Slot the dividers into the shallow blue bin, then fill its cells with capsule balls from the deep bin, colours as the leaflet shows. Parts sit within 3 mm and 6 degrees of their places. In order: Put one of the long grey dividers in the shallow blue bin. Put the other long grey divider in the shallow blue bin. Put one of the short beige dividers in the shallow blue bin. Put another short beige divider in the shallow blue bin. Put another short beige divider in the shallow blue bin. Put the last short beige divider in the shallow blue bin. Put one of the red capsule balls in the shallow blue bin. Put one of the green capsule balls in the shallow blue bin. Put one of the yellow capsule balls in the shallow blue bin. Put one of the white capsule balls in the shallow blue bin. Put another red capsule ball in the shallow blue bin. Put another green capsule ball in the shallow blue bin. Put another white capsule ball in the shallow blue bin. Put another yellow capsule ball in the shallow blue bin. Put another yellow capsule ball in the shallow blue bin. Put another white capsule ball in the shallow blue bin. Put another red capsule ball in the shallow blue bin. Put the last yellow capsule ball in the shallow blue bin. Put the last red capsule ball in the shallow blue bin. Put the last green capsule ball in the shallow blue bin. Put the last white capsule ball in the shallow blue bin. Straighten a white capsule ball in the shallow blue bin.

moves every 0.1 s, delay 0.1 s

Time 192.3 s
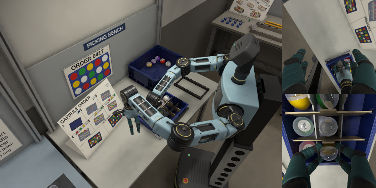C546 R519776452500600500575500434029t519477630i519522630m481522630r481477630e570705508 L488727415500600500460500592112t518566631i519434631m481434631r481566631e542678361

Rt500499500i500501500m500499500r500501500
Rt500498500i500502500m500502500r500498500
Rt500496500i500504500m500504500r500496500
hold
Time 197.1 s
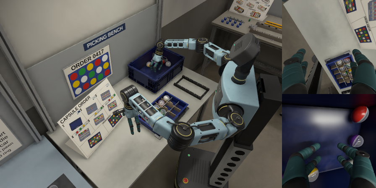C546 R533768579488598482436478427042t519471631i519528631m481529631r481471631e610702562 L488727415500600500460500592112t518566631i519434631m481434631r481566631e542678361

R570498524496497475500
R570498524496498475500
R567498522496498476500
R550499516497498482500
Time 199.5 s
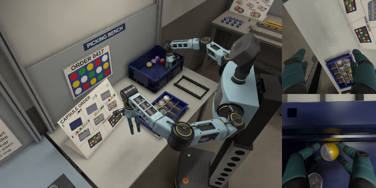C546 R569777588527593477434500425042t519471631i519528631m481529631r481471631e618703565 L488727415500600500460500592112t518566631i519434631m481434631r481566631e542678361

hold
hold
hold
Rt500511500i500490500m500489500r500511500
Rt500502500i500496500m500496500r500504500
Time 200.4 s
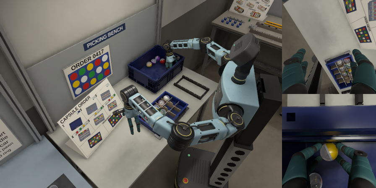C546 R569777588527593477434500425032t519476631i519524631m481524631r481476631e618702565 L488727415500600500460500592112t518566631i519434631m481434631r481566631e542678361

R499487500i500489497
R496466503
R495445504i500489497m500489497r500511497
R497433502t500507498r500512497
R499429499i500488497m500488497
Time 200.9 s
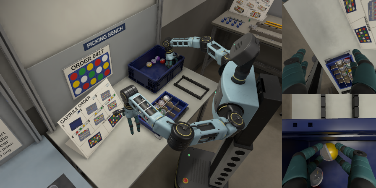C546 R567769589527594477434500425029t519478630i519523630m481523630r481477631e619700565 L488727415500600500460500592112t518566631i519434631m481434631r481566631e542678361

R501428497
R502432491499498500500
R501441482499494501500
R500455472499488502500
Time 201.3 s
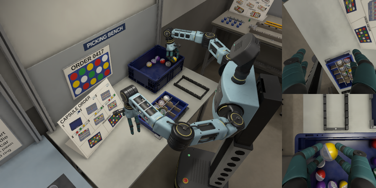C546 R567747589526594477434500425028t519478630i519522630m481523631r481477631e621693567 L488727415500600500460500592112t519566631i519434631m481434631r481566631e542678361

R499471465499483503500
R499483459499479505500
R499492455499477505500
R498496451499476506500
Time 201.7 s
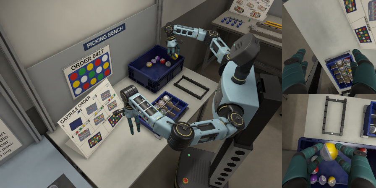C546 R566735579526595481447498415028t519478630i519522630m481523631r481477631e625691567 L488727415500600500460500592112t518566631i519434631m481434631r481566631e542678361

R498498450499476506500
R497499449498476506500
R498500449498476506500
R498501449498476506500
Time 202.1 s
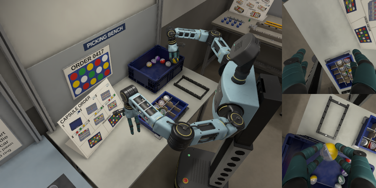C546 R565734564524596488471495404028t519478630i519522630m481523631r481477631e628691568 L488727415500600500460500592112t518566631i519434631m481434631r481566631e542678361

R498503450499476506500e496498499
R498507450499476506500e493498499
R498513449498475506500
R498520448498475506500
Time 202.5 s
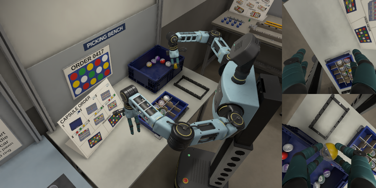C546 R564735549520598494498494400028t519478630i519522630m481523631r481477631e628691568 L488727415500600500460500592112t518566631i519434631m481434631r481566631e542678361

R498526448498476506500
R498531449498476506500
R498534449498476507500
R498536449498476507500
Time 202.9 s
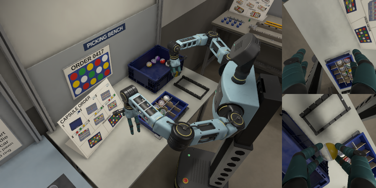C546 R563743533515599497525494403028t519478630i519522630m481523631r481477631e624692567 L488727415500600500460500592112t518566631i519434631m481434631r481566631e542678361

R498536449499475507500
R498536449499475507500e472511491
R498536449499475507500
R499536449498476506500
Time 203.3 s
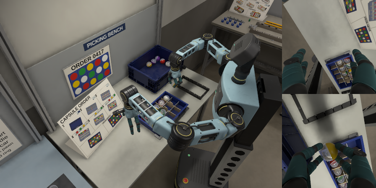C546 R561754517508600500550496414028t519478630i519522630m481523631r481477631e616696565 L488727415500600500460500592112t518566631i519434631m481434631r481566631e542678361

R499536449498476506500
R500530458498480505500
R500519472499487504500
hold
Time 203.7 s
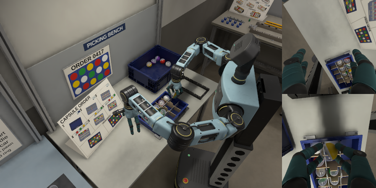C546 R560766502502600501571499430028t519478630i519522630m481523631r481477631e606701561 L488727415500600500460500592112t518566631i519434631m481434631r481566631e542678361

hold
hold
hold
hold
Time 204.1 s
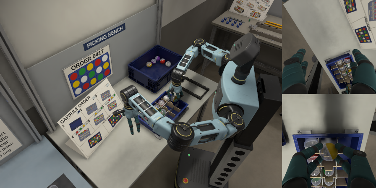C546 R560768498500600500575500434028t519478630i519522630m481523631r481477631e605702559 L488727415500600500460500592112t519566631i519434631m481434631r481566631e542678361

hold
R501501500
R501501501
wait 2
Ri501489497r501513496
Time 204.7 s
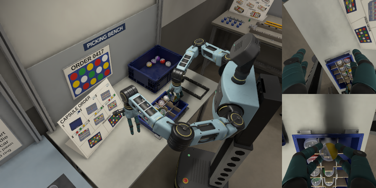C546 R560768498500600500575500434028t519478630i519522630m481523631r481477631e605702560 L488727415500600500460500592112t519566631i519434631m481434631r481566631e542678361

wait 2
R501509500
R500518501
R500522501500499501500
R501518501
